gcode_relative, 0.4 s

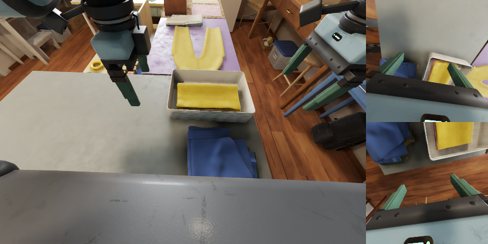R 438 -270 215, 0 0 -100, 100 1 0, 110. L 437 118 214, -1 -1 -100, 100 0 -1, 110. Base. Camera 203 2 425, 51 2 -86, 4 -100 0

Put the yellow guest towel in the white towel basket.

M2
